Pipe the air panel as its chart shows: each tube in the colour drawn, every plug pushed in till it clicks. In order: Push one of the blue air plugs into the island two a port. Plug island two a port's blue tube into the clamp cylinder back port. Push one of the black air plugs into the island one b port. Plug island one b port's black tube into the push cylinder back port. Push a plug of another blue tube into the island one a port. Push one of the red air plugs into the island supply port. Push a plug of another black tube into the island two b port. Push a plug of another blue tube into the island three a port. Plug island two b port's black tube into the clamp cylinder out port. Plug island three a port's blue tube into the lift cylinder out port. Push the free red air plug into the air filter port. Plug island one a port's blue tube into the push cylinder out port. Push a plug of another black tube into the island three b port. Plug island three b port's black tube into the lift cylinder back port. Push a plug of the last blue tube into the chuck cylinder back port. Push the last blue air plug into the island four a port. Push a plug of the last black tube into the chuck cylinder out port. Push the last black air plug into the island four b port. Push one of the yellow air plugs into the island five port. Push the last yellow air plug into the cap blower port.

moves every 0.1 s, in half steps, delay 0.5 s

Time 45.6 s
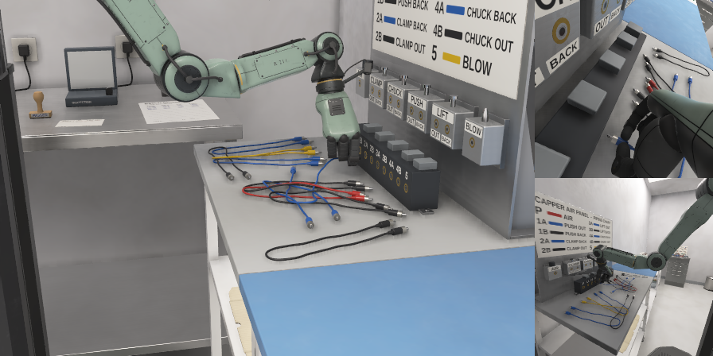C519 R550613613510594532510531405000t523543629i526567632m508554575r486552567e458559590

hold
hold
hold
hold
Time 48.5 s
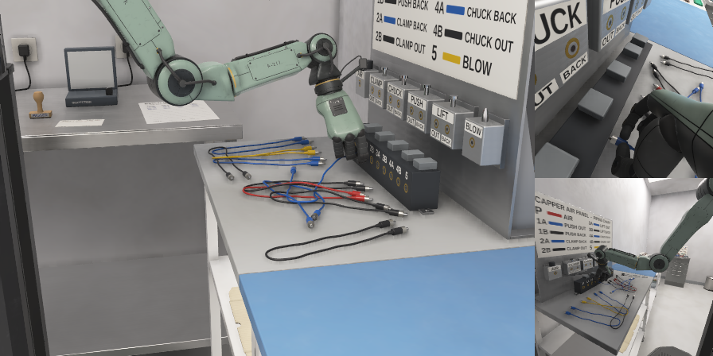C519 R554612613519593532518529406000t523543629i531568632m508554575r486552567e455561589

Rt505522487
Rt504519489i504480487
R503498500t504515492i503484490m500501498r500501498
R506498501t503511494i502488492
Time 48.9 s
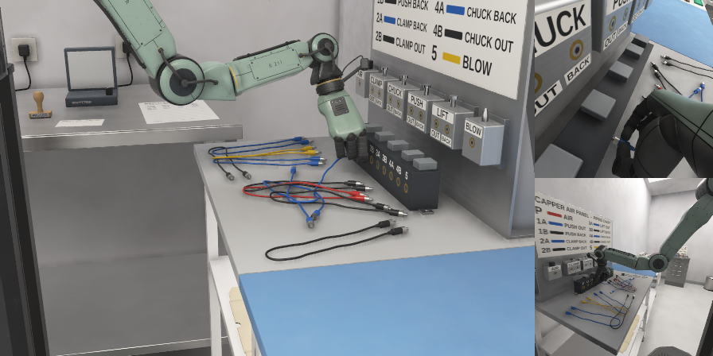C519 R555612614519593533518529406000t522543629i525567631m508554575r486552567e456560589

R511498501m500500499r500501499
R514498502t504513493i503486491m500500501r500500501
R517496502t504516492i503484490
R518498503t504518490i504483488
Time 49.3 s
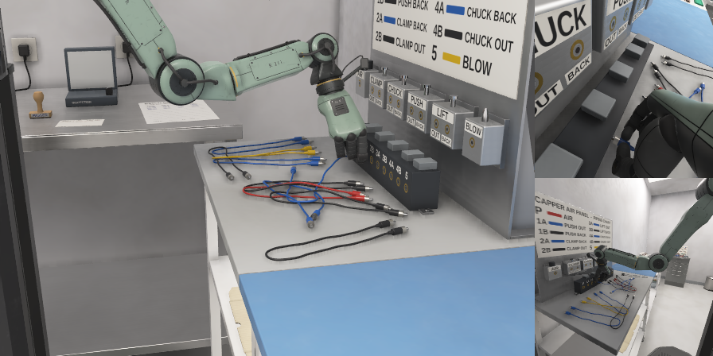C519 R555612614519593533519529406000t523543629i525567631m508554575r486552567e456560589

R519498505t504520489i503480486m500499501r500499501
R517496505t505522487i503478485
R515496503t506522487
hold
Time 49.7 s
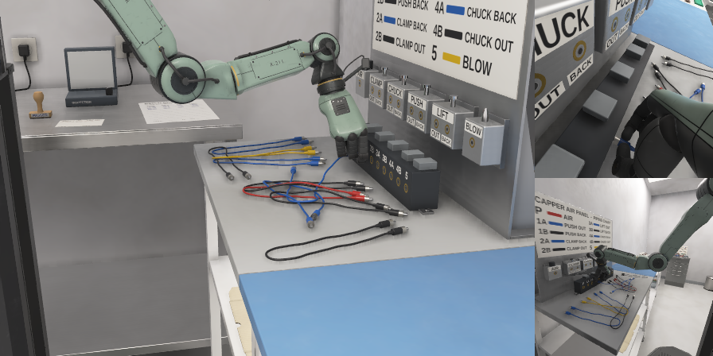C519 R556612614519593532519529406000t523543629i525567631m508555574r486552566e457560589

hold
hold
R510496502
R503496500t505517491i503483489
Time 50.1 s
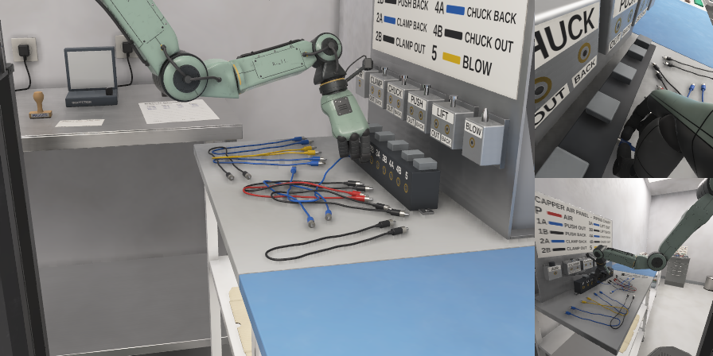C519 R557612614519593532518529406000t521543629i525567631m508554575r487552567e458559590

Rt502506497i501494496
Rt500499500i500501500
hold
R503498500t500498500i500501500
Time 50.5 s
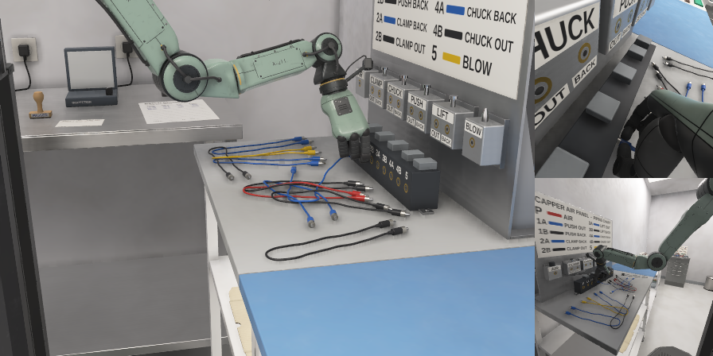C519 R557612614519593532518529406000t521543629i525567631m508554575r487551567e458559590

Ri500501500
Rt500496500i500503500
Rt500494500i499507499m500499504r500499504
Rt501496500m500499507r500498506
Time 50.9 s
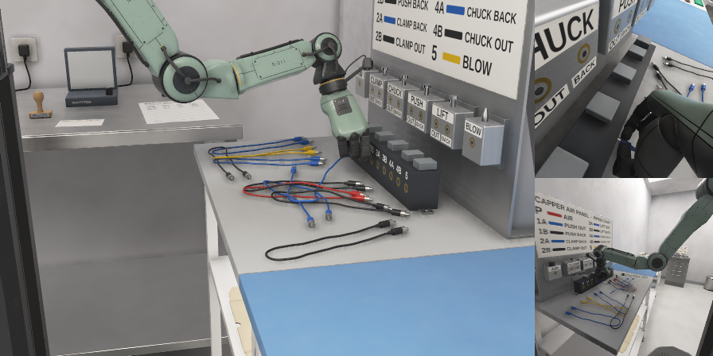C519 R557612614519593532518529406000t521543629i525568632m508554575r487551567e458559590

Rm500500507r500499507
Rm500500507r500499507
Rm500500507r500499506
Rm500499506r500499505
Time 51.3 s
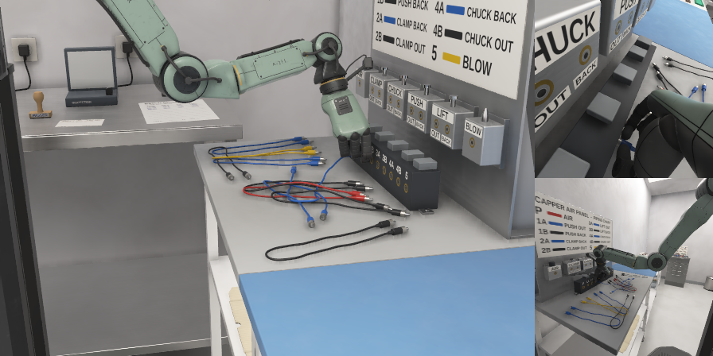C519 R557612614519593533519529406003t521540629i525571632m508554575r487551567e458559590

hold
hold
R490484498500498500500t500499500i499501500
R478470495500492500500
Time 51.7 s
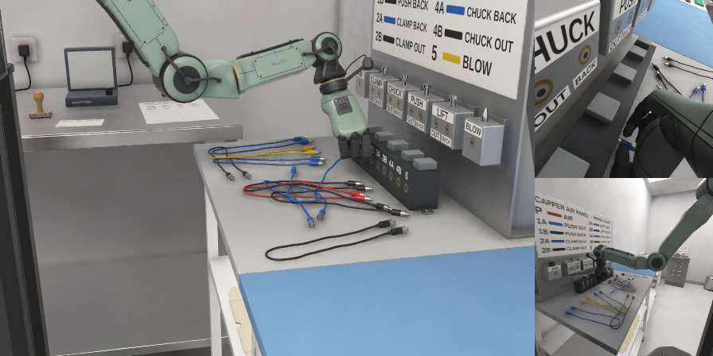C519 R557612614519593533519529406009t522537629i524576631m508553584r487549576e458559590

R457468491497480500500
R439474485492464499500
R432486483489446496500
R433496484488432494500
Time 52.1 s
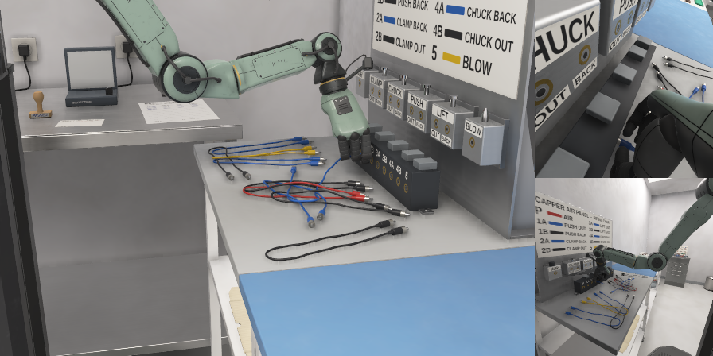C519 R557611614519593533519529406008t522537629i524576631m508552589r487549580e458559590

R440500486487426493500
R447500486488426492500
R450500486491430489500
R452500488493432488500
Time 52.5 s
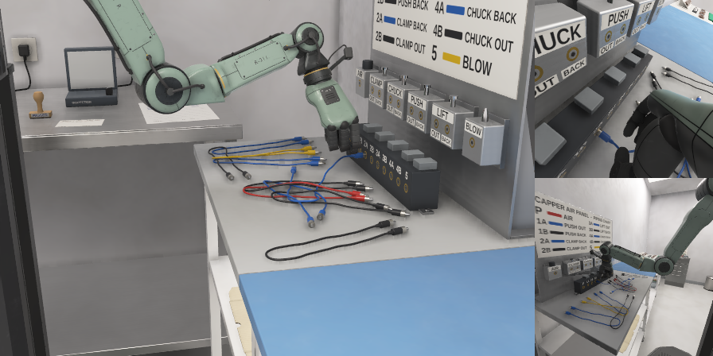C519 R546605611513594532538525411010t522536629i523577631m508552589r487549580e449564586

R452502488494436489500
R450508489497442490500
R454514494498456491500
R467520501499474496500
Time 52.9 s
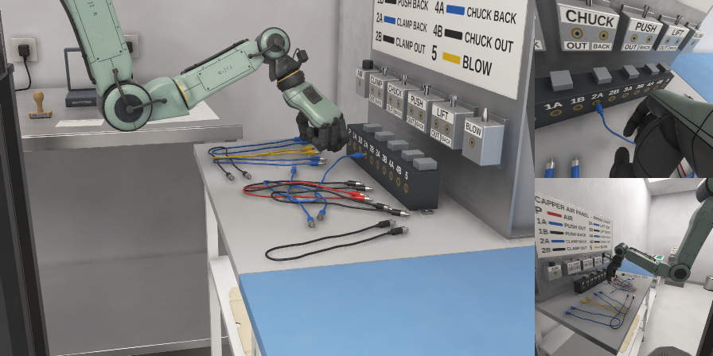C519 R533605608502596527581514443010t522536629i523577631m508552589r487549580e430571577

R481520505500488497500
R493512503
hold
hold
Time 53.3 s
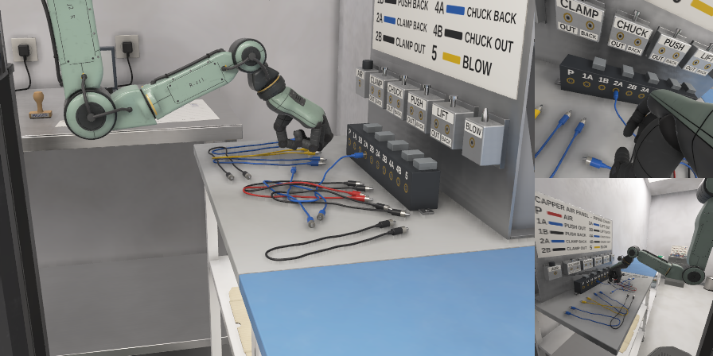C519 R522606605499597524599505485010t522536629i523577631m508552589r487549580e414573570

R500512510500498500500
R501526520502496499500
R501534527500496497500
R501538527502496496500
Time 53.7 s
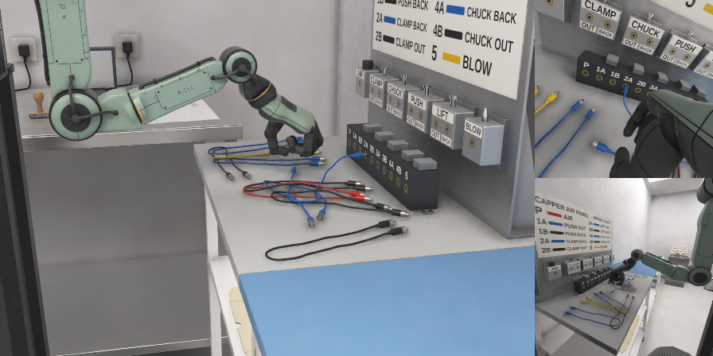C519 R519609606499597523600503494010t522536629i523577631m508552589r487549580e408573568

R501536520502496496500
R500530510
R500524503
R498518501
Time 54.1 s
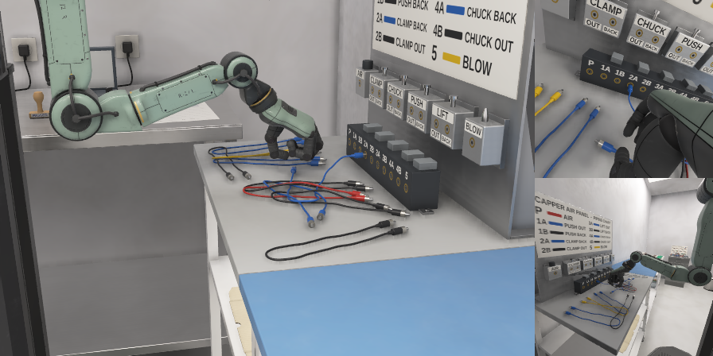C519 R519613609499597524600502495010t522536629i523577631m508552589r487549580e408573568

R498510501
hold
R500502500
hold
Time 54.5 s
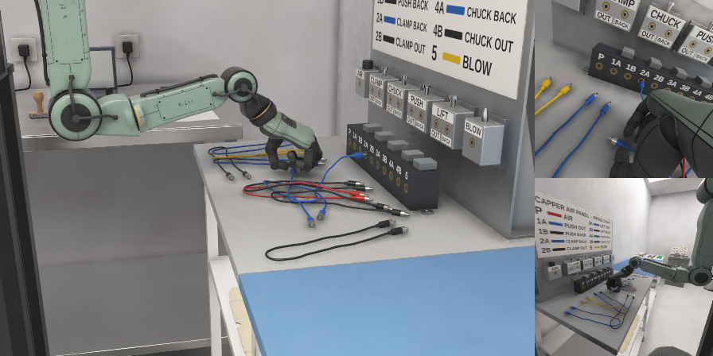C519 R519620612500597524600500498010t522536629i523577631m508552589r487549580e407573568

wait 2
R500504500t500501500i500498500
Rt500505500i501495500
hold
Ri501495500
R500504500i500495500
Ri500495500
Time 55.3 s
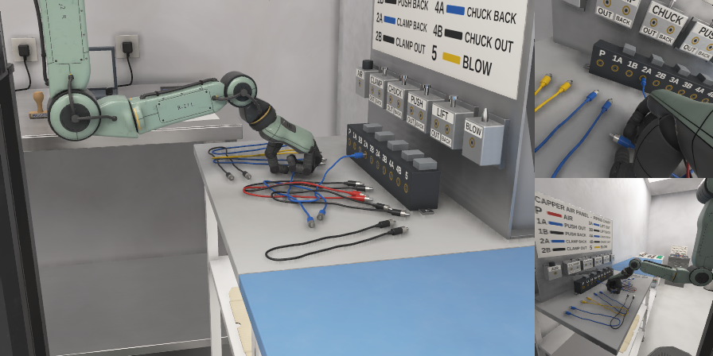C519 R519622613500597524600500498009t522536628i523577631m508552589r487549580e407573568

Rt500497500i500499500
R500506500t500500499i500499499m500500499r500500499
Rt500503499i501497498m500500496r500500496
Rt500505498i501496498
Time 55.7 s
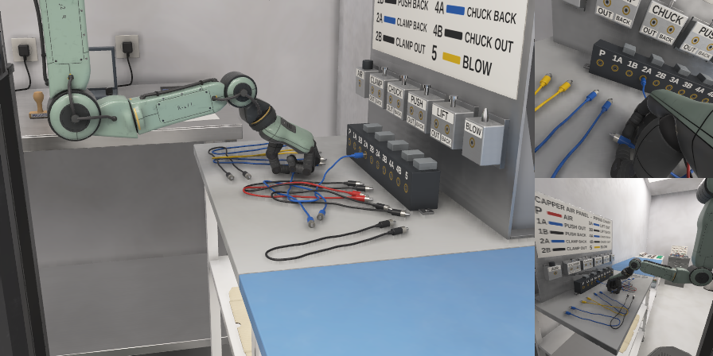C519 R519622613500597524600500498002t523540628i524571630m508552589r487549580e407573568

Rm500500496r500500496
Rt500505498i500495498m500500496r500500497
Rt501505499m500500496r500500497
Rm500500496r500501497
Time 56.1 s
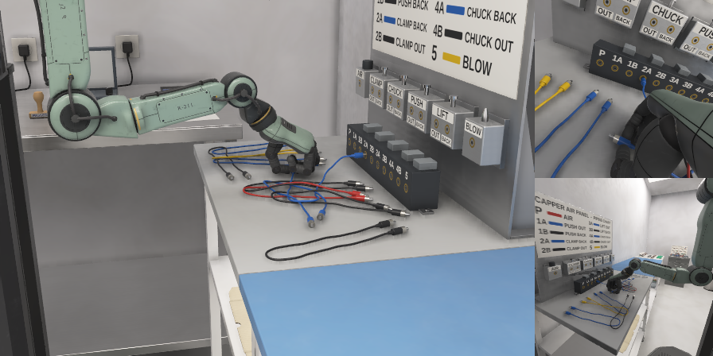C519 R519622613501597524600500498002t523539627i524569630m508552589r487549579e407573568

Rm500500496r500501497
R500498503t501507498i501493497r500501497
R494484512500506500500t502514494i503486493m500501498r500501498
R487470526500514500500t502518491i503483490r500501498
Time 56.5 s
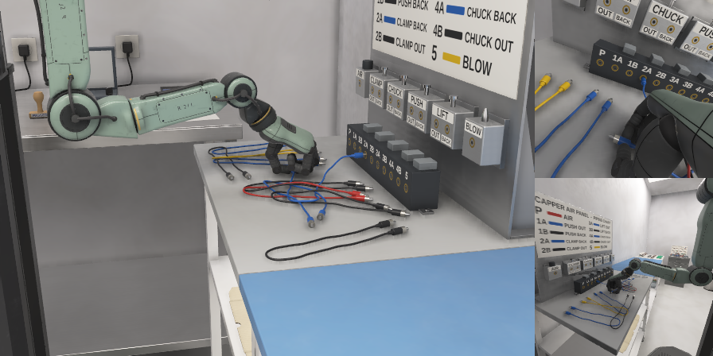C519 R519622613500597524600500498000t522541627i525568629m508552583r487549574e407573568

R475460546500522500500t502515493i502485492m500501498r500501498
R468456562498528501500t504517491i500484490m500501498
R467458568497532503500t505519490i502483489
R468460569497534505500t505520489i503482489r500501499
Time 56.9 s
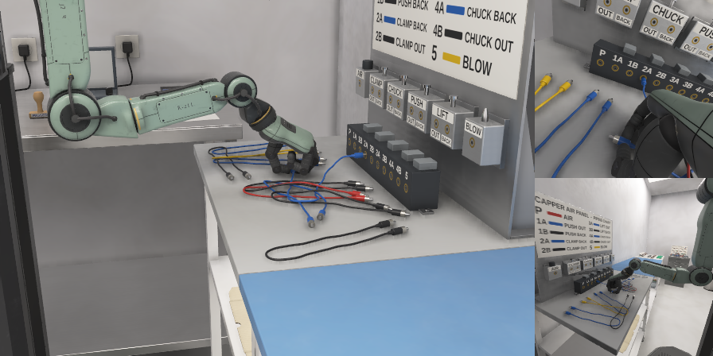C519 R519622613500597524600500497000t522541627i525568630m508552579r487550570e407573568

R476458568499536506500
R483454565503538500500i504481488
R512452547505546503500
R547450526509554511500
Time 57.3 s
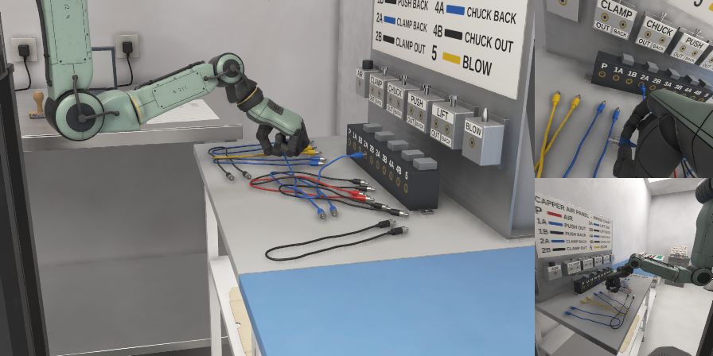C519 R513613624505597523598500478000t521542627i525566629m508554576r487551568e407573567

R576448508513560516500
R586448495515564516500
R591448488520568512500
R592446487525570506500
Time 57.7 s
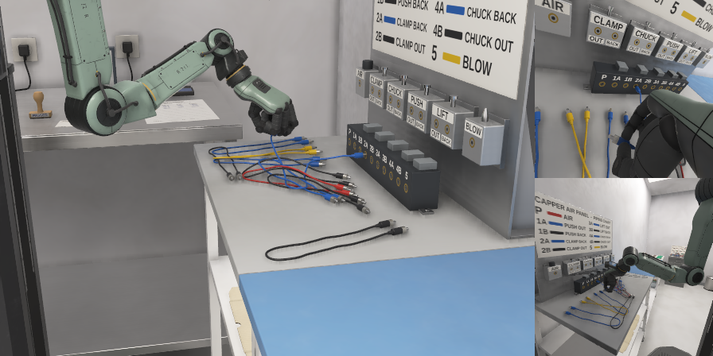C519 R509603637510597522587501451000t522543628i525567631m508554576r487552567e416573575

R593450492524562501500
R596460497518546501500
R592474503508528504500
R585486506499514508500
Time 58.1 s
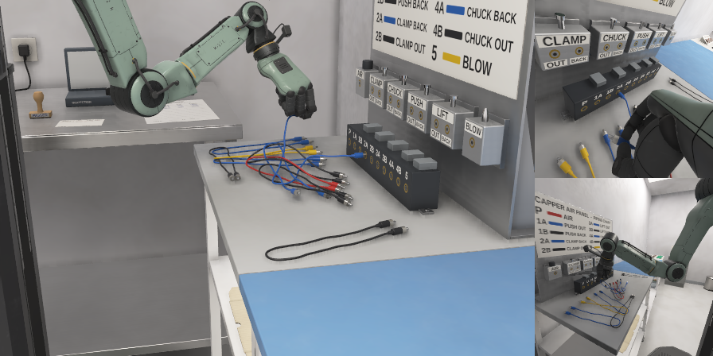C519 R525592639512596527554516418000t522543628i525567631m508554576r487552567e435567592

R572496509496504508500
R556502509497502505500
R535506505
hold
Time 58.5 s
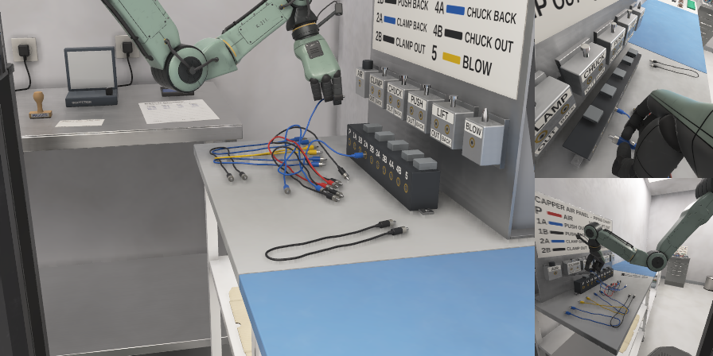C519 R547582638523591535516531406000t522543628i525567631m508554576r487552567e456556601

R502500499t504518490i504482487
R500498500t503514492i503485490m500501498r500500499
Rt502510495i502489493r500501498
Rt502507496i502491494
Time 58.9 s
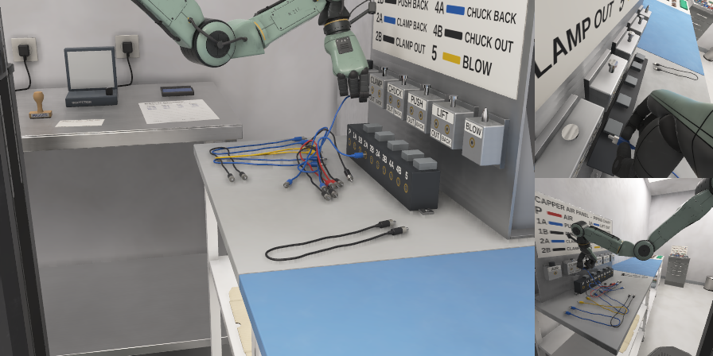C519 R561582640519593531510530405000t522543628i525567631m508554576r487552567e471544607

Rt502508496r499500500
Rm500499501r500499501
Rt501510496i502490494
Rt501508496i502491494
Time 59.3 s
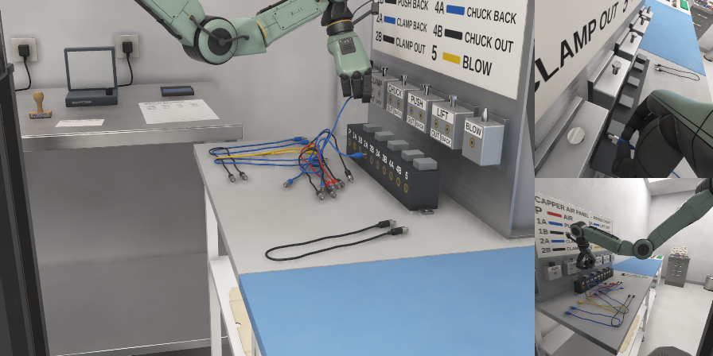C519 R562582640520593531510530405000t523543628i525567631m508554575r487552567e472542607

hold
hold
hold
hold
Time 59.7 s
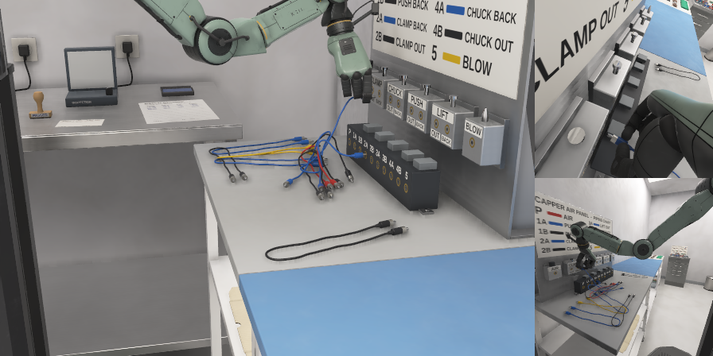C519 R562582640520593532510530405000t524542628i525568631m508554575r486552567e472542607

hold
hold
hold
hold
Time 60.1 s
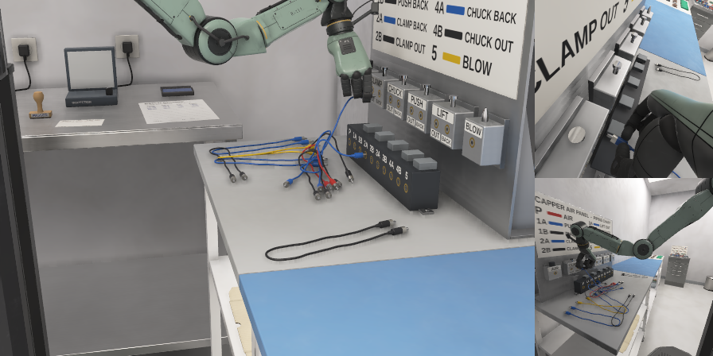C519 R562582640520593532510530405000t524542628i525567630m508554575r486552567e472542608

hold
hold
hold
hold
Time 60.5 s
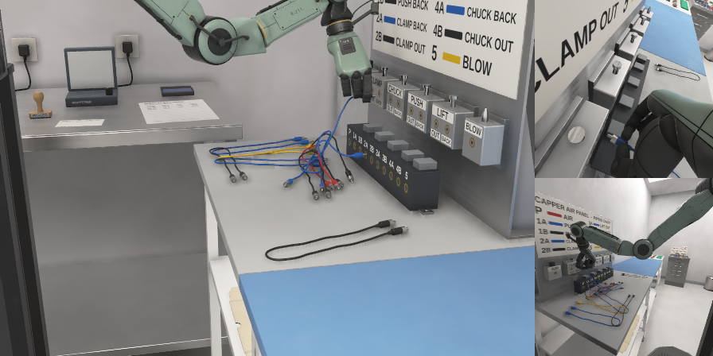C519 R562582640520593532510530405000t524542628i525567630m508554575r486552567e472542608

hold
hold
hold
hold
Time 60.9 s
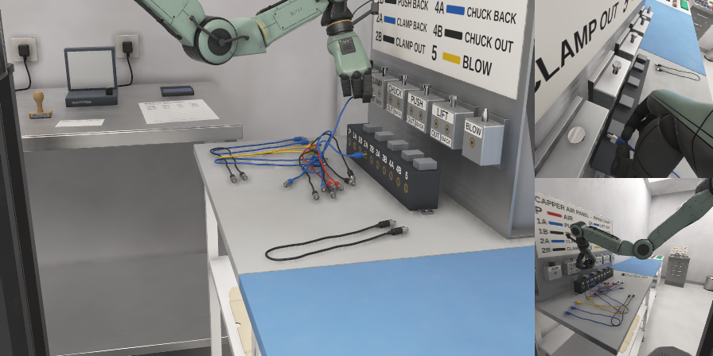C519 R562582640520593532510530405000t524542628i525567630m508554575r486552567e472542608

hold
hold
hold
hold
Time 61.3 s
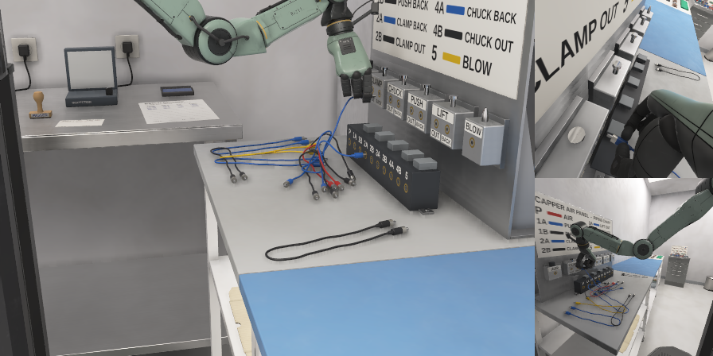C519 R562582640520593532510530405000t524542628i525567630m508554575r486552567e472542608

hold
hold
hold
hold
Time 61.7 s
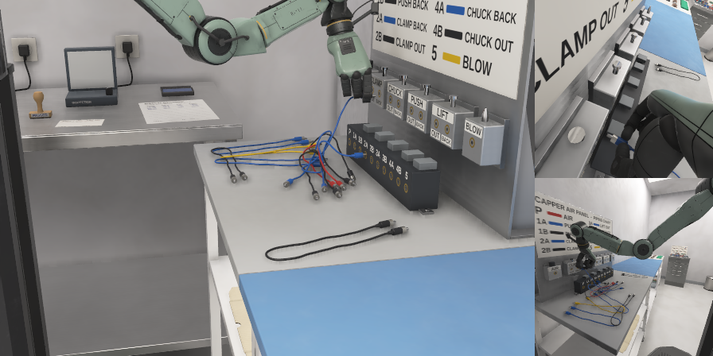C519 R562582640520593532510530405000t524542628i525567630m508554575r486552567e472542608

hold
hold
hold
R503498500500494500500
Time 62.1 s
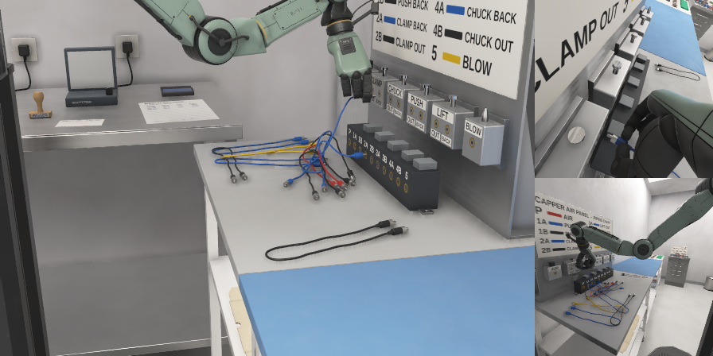C519 R562582640520593532510530405000t524542628i525567630m508554575r486552567e472542608

R507494499500488500500
R510494500500486500500
R510494500500488500500
R510496500500492500500
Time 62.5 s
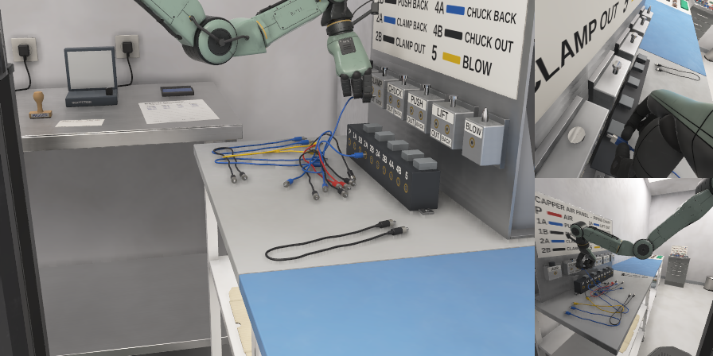C519 R562582640520593532510530405000t524542628i525567630m508554575r486552567e472542608

R510498502
R510498502
R510498502500500500500t500510495i501490494
R507498502t501512494i502488493
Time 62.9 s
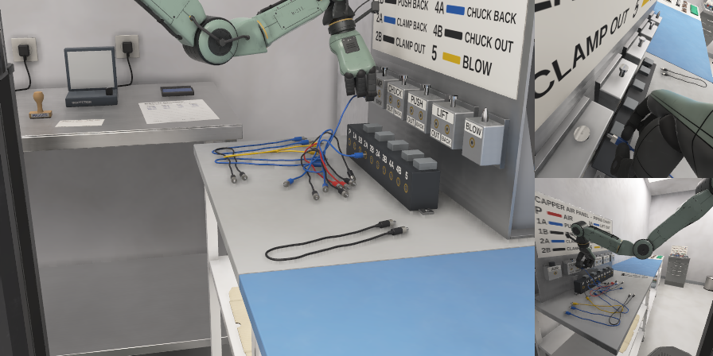C519 R563582640517593533518530406000t524542628i525567630m508554575r486552567e473542607

Rt501515493i503486492
R503498500t502517491i504484490
Rt502519489i504482488
Rt503521488i505480486
